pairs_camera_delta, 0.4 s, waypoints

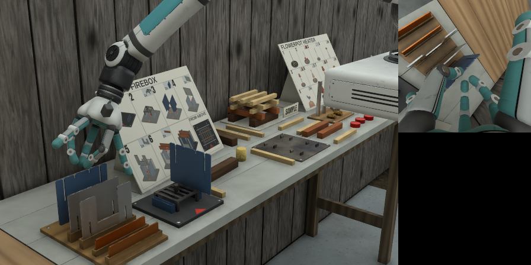R -262 64 1151, -35 93 -12, -75 -20 63, 18, tips 0 -17 146, 113 -36 129, 10 14 147, -10 14 147, -111 -36 131. Base. Camera 596, -1 -95 -32

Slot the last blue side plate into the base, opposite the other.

position x=-4 y=+6 z=-1 rotation rx=-0.2 ry=-0.5 rz=+0.4 thumb thumb_x=+0 thumb_y=+0 thumb_z=-1 index index_x=+0 index_y=-1 index_z=+0 middle middle_x=+0 middle_y=+0 middle_z=+0 ring ring_x=+0 ring_y=+0 ring_z=+0 little little_x=-2 little_y=-1 little_z=-2 | base forward=+0 left=+0 turn_left=+0.0
